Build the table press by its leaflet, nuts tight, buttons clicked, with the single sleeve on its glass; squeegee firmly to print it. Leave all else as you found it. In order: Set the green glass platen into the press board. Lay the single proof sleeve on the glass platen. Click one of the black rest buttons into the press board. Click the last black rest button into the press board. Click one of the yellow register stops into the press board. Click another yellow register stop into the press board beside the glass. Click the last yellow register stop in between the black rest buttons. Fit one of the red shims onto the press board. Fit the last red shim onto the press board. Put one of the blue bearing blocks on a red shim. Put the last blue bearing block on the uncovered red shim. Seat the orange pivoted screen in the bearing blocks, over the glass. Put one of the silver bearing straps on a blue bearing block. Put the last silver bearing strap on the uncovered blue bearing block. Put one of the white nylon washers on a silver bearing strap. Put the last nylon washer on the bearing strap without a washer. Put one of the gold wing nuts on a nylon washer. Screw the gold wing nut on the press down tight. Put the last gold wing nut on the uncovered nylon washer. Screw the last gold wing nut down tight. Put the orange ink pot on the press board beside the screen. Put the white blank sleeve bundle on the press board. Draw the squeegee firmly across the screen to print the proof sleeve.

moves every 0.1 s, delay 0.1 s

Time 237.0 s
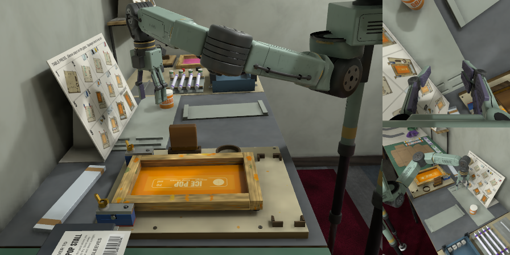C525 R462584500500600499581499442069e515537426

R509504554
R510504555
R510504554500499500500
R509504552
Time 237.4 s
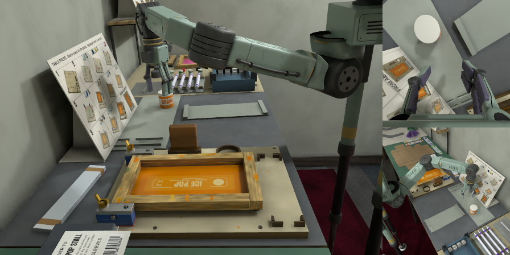C525 R465586520500600499581499442069e509537442

R508504548
R507503538
R504503523501500501500
R502505510
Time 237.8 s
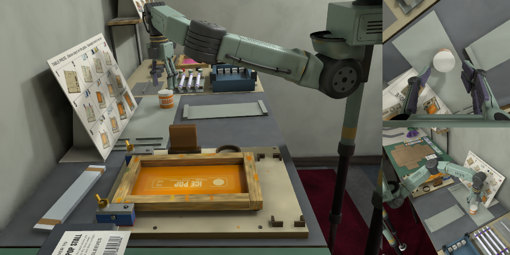C525 R469588542501600499582499443069e505538460

R500507503
R500506501
R500504500
hold
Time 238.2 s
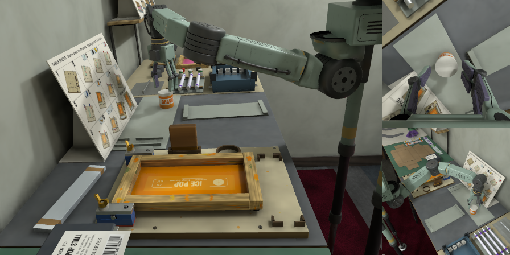C525 R469590543500600500582500443069e505539461

R500501499
R500501500
hold
hold
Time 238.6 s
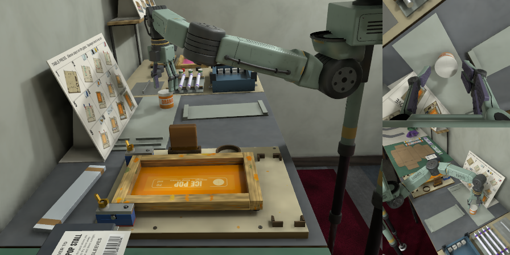C525 R469590543500600500582500443069e505539461

hold
R500509500
R500518500
R500518500
R499511500
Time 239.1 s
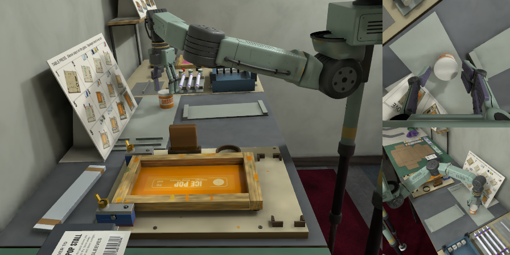C525 R469594543500600500582500443069e504541461

R500506499
R500503500
R500501500
hold
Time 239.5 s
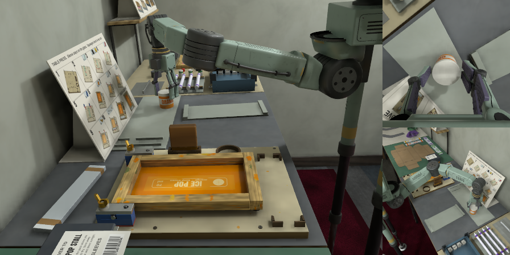C525 R469598543500600500582500443069e504543460

R500500500500500500477
hold
hold
hold
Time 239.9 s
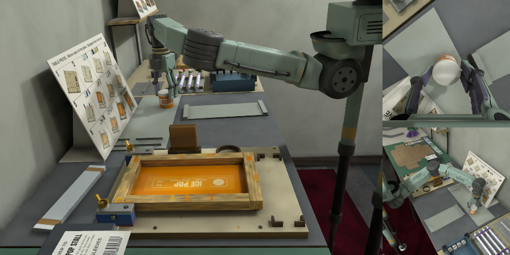C525 R469598543500600500582500443059e504543460

hold
hold
hold
hold
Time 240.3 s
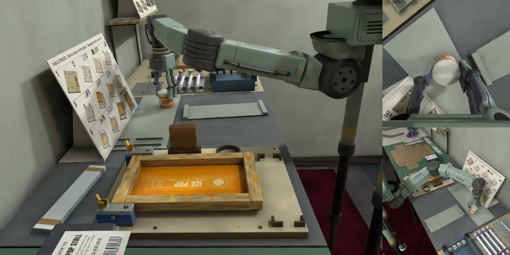C525 R469598543500600500582500443054e504543460

R501499498
R504491490
R508483481
R510482475
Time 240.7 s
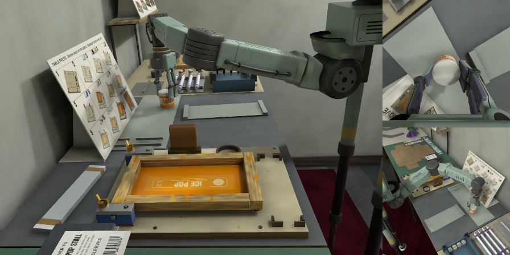C525 R470596541500600500582500443054e504542459

R512487472
R515492466
R518495458
R519496453
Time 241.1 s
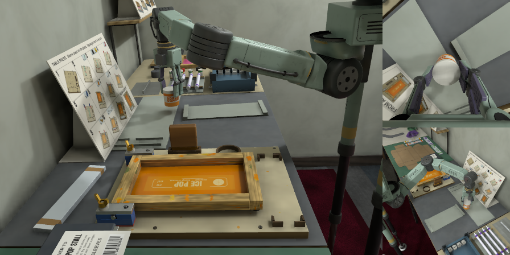C525 R476591527499600500582501443054e508538445

R520496451
R520496452
R521497451499499499500
R521497451
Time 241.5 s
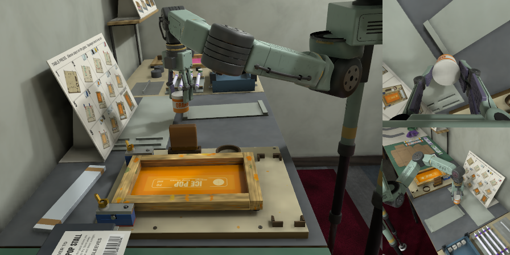C525 R484589509499600500582501443054e516537425

R521497451e531498457
R520497452
R520497452
R520497451
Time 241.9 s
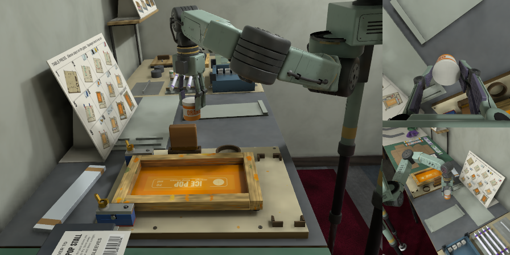C525 R495588487499600500582501443054e529537407

R520497451
R520497451
R521498452
R521499451e548510472
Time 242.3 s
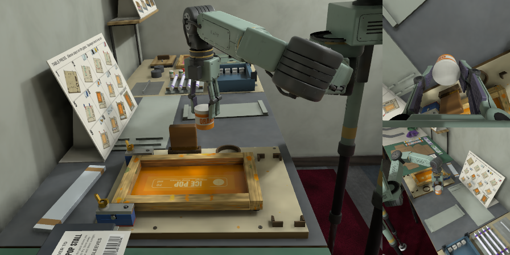C525 R503587469499600500582501443054e547540391

R520499451e556499476
R519500454e555499481
R517501459e546505486
R513501468e539500491
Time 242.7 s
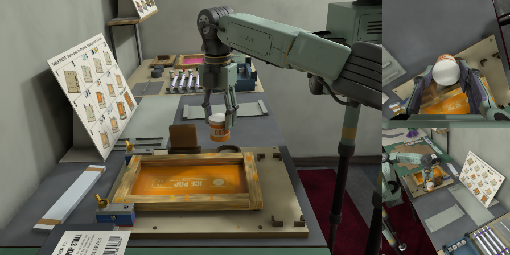C525 R513587446499600500582500443054e570542381

R508501480e528489498
R504504490e516491500
R501506497500499500500
R500506499
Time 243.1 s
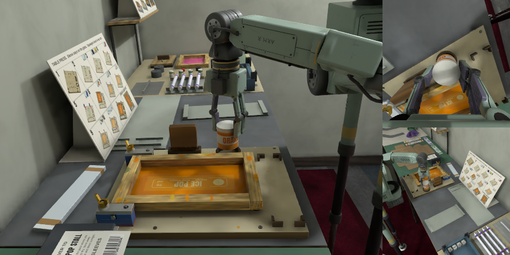C525 R516588439500600500582500443054e582541379

R500504500
hold
hold
R500500500
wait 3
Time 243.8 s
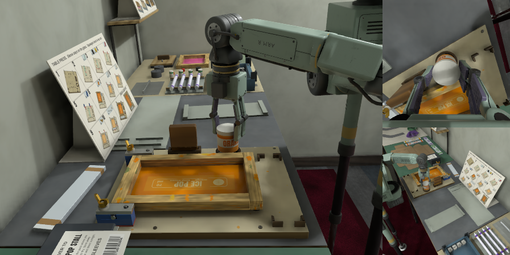C525 R516590439500600500583500444054e583542379

R500505500
R500510500
R500511500
R500509500
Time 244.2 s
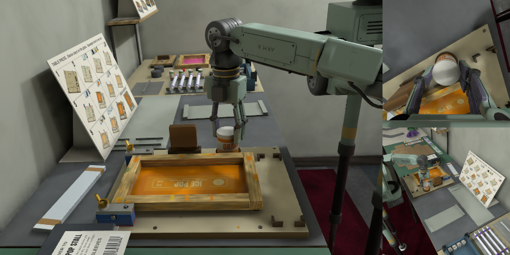C525 R516593439500600500583500444054e583543379

R500505500
hold
hold
R500501500500500500516
hold
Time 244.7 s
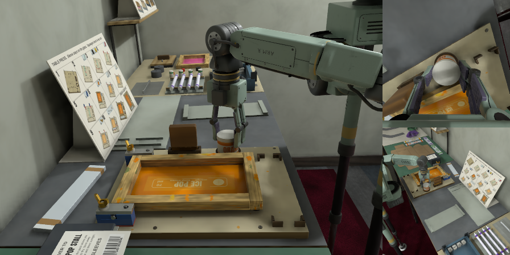C525 R516595439500600500583500444054e583544378

hold
hold
hold
hold
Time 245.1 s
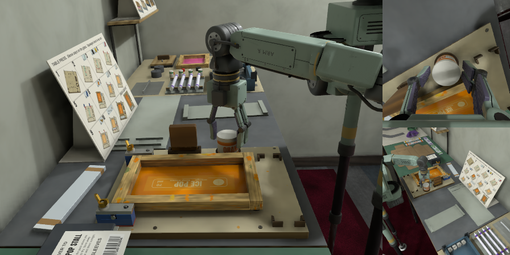C525 R516595439500600500583500444070e583544378

R500492500
R500477500
R495466498
R487463497500499500500
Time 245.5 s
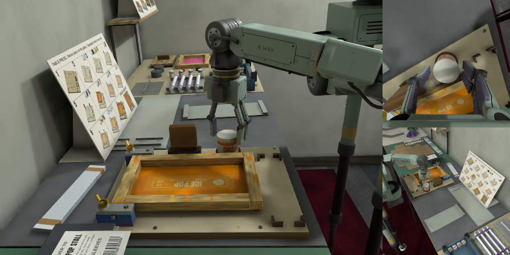C525 R516593439500600500583500444070e583543379

R478470495500497499488
R472480494500496499500
R464489493500495500500
R458494491500494501500e474491510
